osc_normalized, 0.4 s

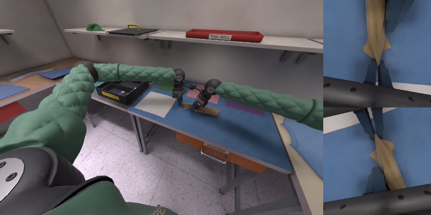R 728 76 780, 4 40 -91, 99 -11 0, 0. L 753 161 778, 1 -19 -98, -98 21 -5, 7. Base. Camera 141 36 1268, 69 31 -66, 41 -91 0

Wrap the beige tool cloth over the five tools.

[-0.013, -0.081, 0.004, 0.000, 0.000, 0.000, 1.00, 0.000, 0.000, 0.000, 0.000, 0.000, 0.000, 0.86, 0.000, 0.000, 0.000]
